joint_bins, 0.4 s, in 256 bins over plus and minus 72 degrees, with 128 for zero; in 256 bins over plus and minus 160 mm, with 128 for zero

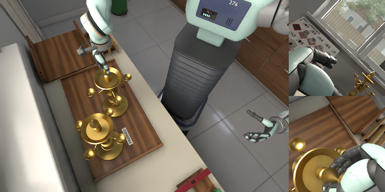R joints 123 57 -127 84 148 -86 169, 539 -256 313, 18 44 -88, -32 -82 -48, 23, tips 13 22 104, 20 58 106, 5 56 105. L joints 5 80 -37 107 31 48 96, 414 292 249, 17 -98 9, -98 -18 -9, 81, tips 13 10 103, 18 -89 104, 3 -89 105. Torso joints 285. Camera 807 70 829, -43 -24 -87, -53 85 2

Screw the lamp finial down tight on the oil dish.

128 128 128 129 128 129 129 75 123 116 131 129 136 130 128 132 129 128 128 128 128 128 128 128 255 128 128 128 128 128 128 128 128 128 128
